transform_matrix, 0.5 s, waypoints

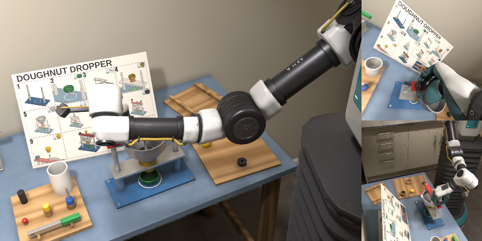R 597 -272 217, 0 0 -100, 5 -100 0, 21, tips 12 29 124, 22 66 126, 4 64 125, -13 59 121, -27 61 110. Base. Camera 447 650 1000, -3 -78 -63, -99 8 -5
matrix: 0.999 0.048 0.002 0.597 0.048 -0.999 -0.004 -0.272 0.002 0.004 -1.000 0.217; gripper: 0.021; thumb: 0.012 0.029 0.124; index: 0.022 0.066 0.126; middle: 0.004 0.064 0.125; ring: -0.013 0.059 0.121; little: -0.027 0.061 0.110
base: 0.000 0.000 0.000

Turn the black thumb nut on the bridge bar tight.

matrix: 0.992 -0.127 0.001 0.596 -0.127 -0.992 -0.002 -0.272 0.001 0.002 -1.000 0.217; gripper: 0.006; thumb: 0.021 0.051 0.116; index: 0.020 0.051 0.121; middle: 0.004 0.057 0.122; ring: -0.013 0.058 0.121
